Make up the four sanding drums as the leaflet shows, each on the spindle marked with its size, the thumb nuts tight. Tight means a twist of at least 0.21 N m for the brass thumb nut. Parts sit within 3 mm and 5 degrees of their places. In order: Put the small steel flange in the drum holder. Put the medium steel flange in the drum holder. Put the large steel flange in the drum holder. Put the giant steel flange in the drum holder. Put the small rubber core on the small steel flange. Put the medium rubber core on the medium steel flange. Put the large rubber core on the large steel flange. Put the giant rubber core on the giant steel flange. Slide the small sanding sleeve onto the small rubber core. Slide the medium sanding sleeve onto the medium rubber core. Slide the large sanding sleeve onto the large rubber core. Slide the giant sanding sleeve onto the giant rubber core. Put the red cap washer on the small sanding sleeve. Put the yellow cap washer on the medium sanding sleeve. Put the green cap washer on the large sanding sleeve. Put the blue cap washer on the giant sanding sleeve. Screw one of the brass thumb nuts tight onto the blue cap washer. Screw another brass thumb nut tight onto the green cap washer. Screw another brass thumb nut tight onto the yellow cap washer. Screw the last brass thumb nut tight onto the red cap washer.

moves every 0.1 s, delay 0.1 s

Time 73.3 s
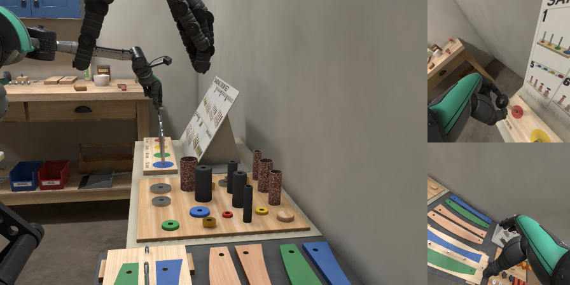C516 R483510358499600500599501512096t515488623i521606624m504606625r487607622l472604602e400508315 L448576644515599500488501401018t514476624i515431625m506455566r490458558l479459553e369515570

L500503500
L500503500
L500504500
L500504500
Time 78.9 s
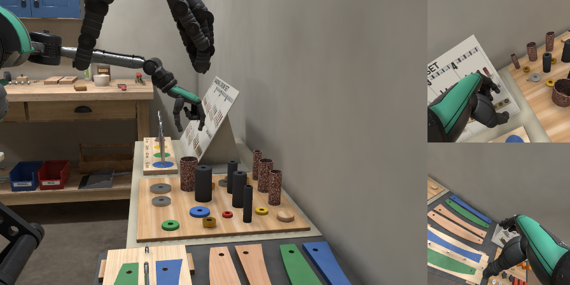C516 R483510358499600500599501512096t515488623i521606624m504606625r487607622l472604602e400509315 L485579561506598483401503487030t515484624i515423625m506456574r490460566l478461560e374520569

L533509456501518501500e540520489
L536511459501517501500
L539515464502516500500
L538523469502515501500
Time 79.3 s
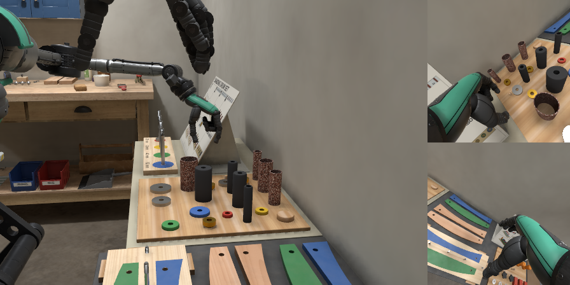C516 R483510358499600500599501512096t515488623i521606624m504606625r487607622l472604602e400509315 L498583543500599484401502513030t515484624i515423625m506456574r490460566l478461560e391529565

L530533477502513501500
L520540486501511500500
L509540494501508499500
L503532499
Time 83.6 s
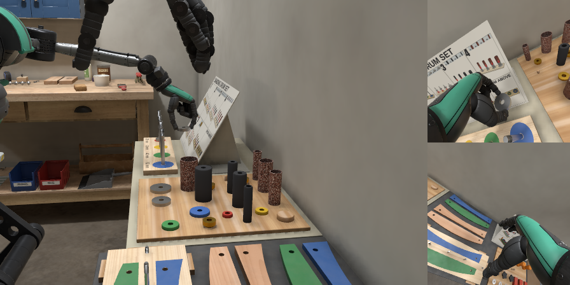C516 R483510358499600500599501512096t515488623i521606624m504606625r487607622l472604602e400509315 L476578573505599487405500468023t515480624i515429625m506455563r490457556l478458551e367515570

L473488551500481500500
L473488551500482500500
L473490551500483501500
L473491551500484500500
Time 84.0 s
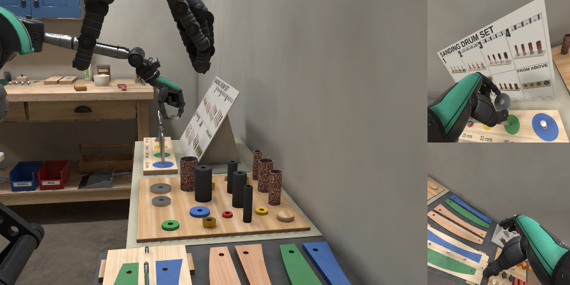C516 R483510358499600500599501512096t515488623i521606624m504606625r487607622l472604602e400509315 L466573594508599488417500444023t515480624i515429625m506455563r490457556l478458551e359508569

L474494551500485500500e491498498
L475498548500487500500
L482507535501491501500
L488514522501494501500
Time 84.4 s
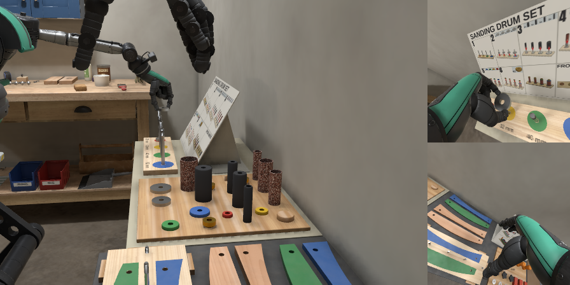C516 R483510358499600500599501512096t515488623i521606624m504606625r487607622l472604602e400509315 L455571615511599490431500428023t515480624i515429625m506455563r490457556l478458551e356506568

L495512509
hold
hold
hold
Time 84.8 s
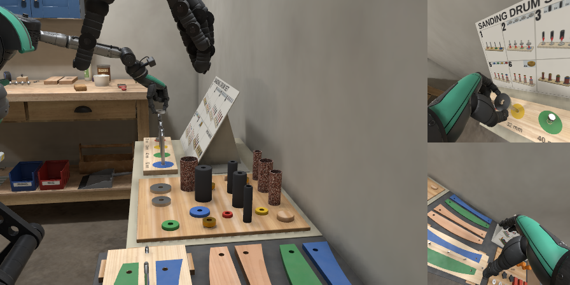C516 R483510358499600500599501512096t515488623i521606624m504606625r487607622l472604602e400509315 L452575621510599491435500424023t515480624i515429625m506455563r490457556l478458551e357507568

hold
L501502500
L501504501
L501504501499500500500
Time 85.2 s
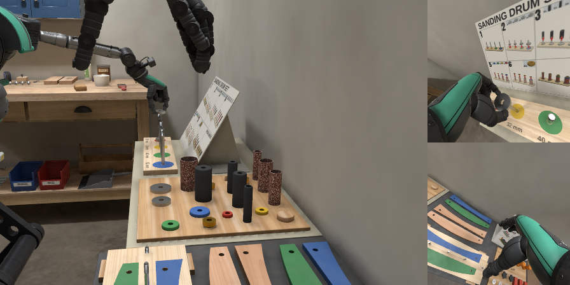C516 R483510358499600500599501512096t515488623i521606624m504606625r487607622l472604602e400509315 L452575621510599491435500424023t515480624i515429625m506455563r490457556l478458551e357507568

L500503500
L500503500
L500504500
L500504500
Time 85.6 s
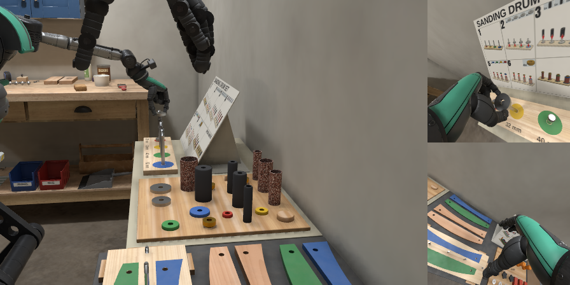C516 R483510358499600500599501512096t515488623i521606624m504606625r487607622l472604602e400509315 L452577621510599490435499424023t515480624i515429625m506455563r490457556l478458551e358508568

L500504499
hold
L500500500
hold
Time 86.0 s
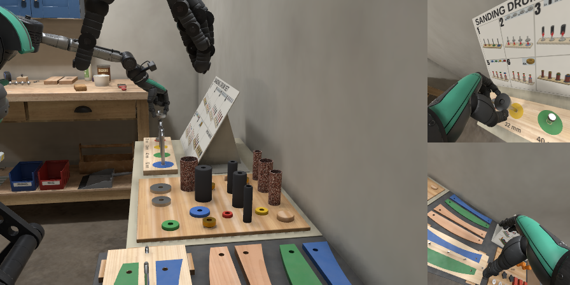C516 R483510358499600500599501512096t515488623i521606624m504606625r487607622l472604602e400509315 L452579621510599490435499424023t515480624i515429625m506455563r490457556l478458551e358508569

hold
L500507500499500499500
L499516500497500497500
L499526501495500495500
L499532501494500493500
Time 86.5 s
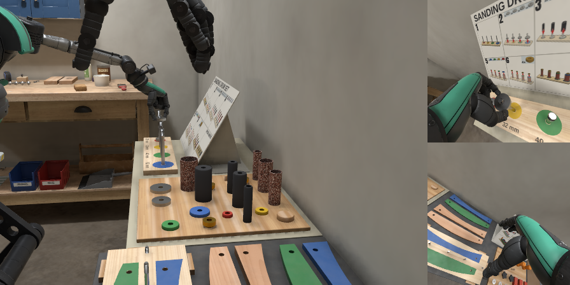C516 R483510358499600500599501512096t515488623i521606624m504606625r487607622l472604602e400509315 L452583621513598487435499424023t515480624i515429625m506455563r490457556l478458551e359509569

L499537500494500493500
L499537500494500493500
L499535501
L500532500499500498500
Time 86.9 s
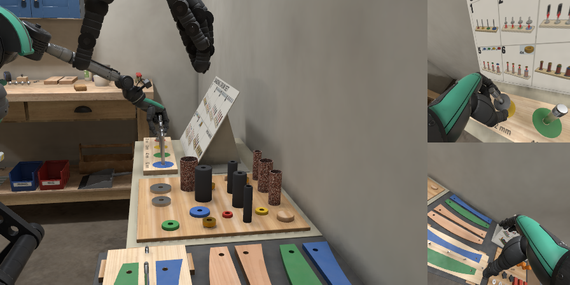C516 R483510358499600500599501512096t515488623i521606624m504606625r487607622l472604602e400509315 L452598621522595479435499424023t514480624i515429625m506455563r490457556l478458551e362513569

L500525500
L500517500t500490499i501509499
L500509500t500497500i500503500
L500504500t500501500i500499500
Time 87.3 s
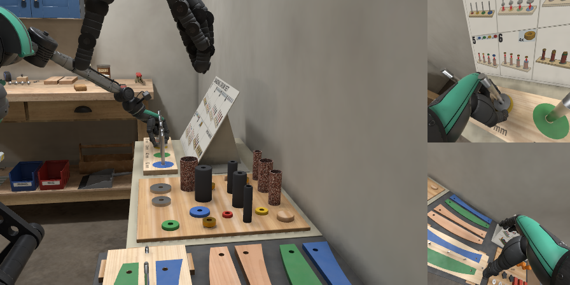C516 R483510358499600500599501512096t515488623i521606624m504606625r487607622l472604602e400509315 L452607621523595479435499424024t514480624i514428625m506455563r490457556l478458551e366518569

Lt501501500i500499500
Lt501502500i501498500
Li500498500
Lt500503500i500497500
Lt500502500
Lt500500499i500500499
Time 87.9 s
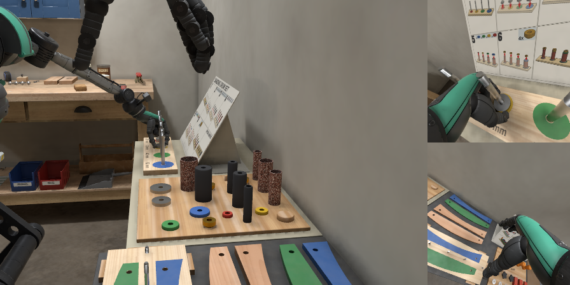C516 R483510358499600500599501512096t515488623i521606624m504606625r487607622l472604602e400509315 L452608621523595479435499424029t514484625i515425625m506455563r490457556l478458551e367519569

L500490500t500504500i500495500m500501503r500502502l501501502
L500477500m500502507r500502504l500501502
L500461499i500495500m500502507r500503504l501502505
L499450498t501501500m500501507r500501506l500501503
